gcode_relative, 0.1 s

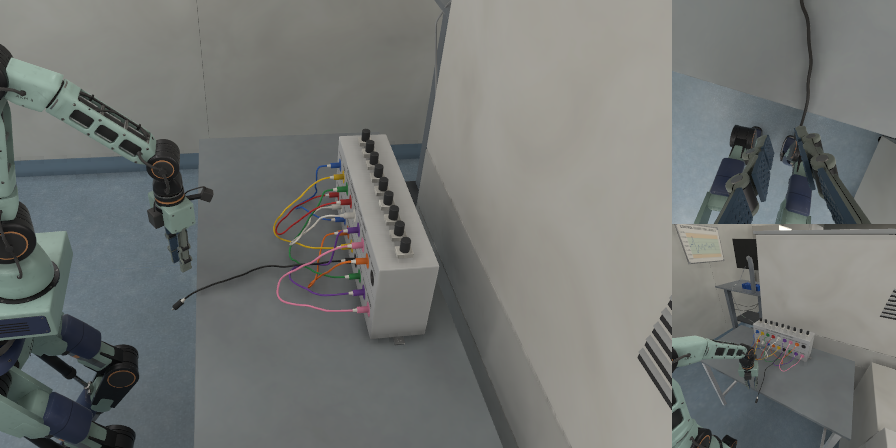R 375 10 952, 2 1 -100, 51 -86 0, 29. Base. Camera 482 -1105 1972, 17 75 -64, 98 -19 5

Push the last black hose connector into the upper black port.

G91 G1 X-4.3 Y-6.5 Z-13.7 A0.1 B-0.7 C-6.0 S28.5
